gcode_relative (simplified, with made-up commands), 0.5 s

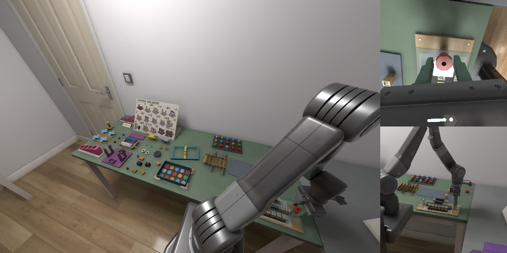R 316 -372 70, 0 0 -100, -98 -20 0, 38. Base. Camera -87 27 751, 75 27 -60, 34 -94 0

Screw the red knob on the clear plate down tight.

G91 G1 X-0.3 Y-0.3 Z-0.6 A-0.4 B-0.1 C0.3 S0.0
